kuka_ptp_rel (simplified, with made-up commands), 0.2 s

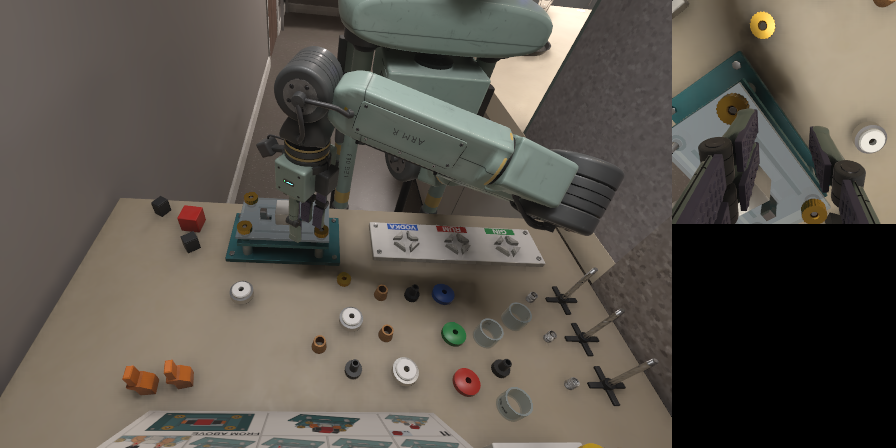R joints -24 114 61 120 54 100 17, 462 -244 139, 0 0 -100, 83 -55 0, 37. Torso joints 576. Base. Camera 862 -238 571, -68 8 -73, 2 100 9

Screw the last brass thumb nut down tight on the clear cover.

PTP_REL {A1 -6.19, A2 -0.88, A3 -1.15, A4 2.70, A5 -0.41, A6 -0.65, A7 -13.27}
GRIP(40.1)
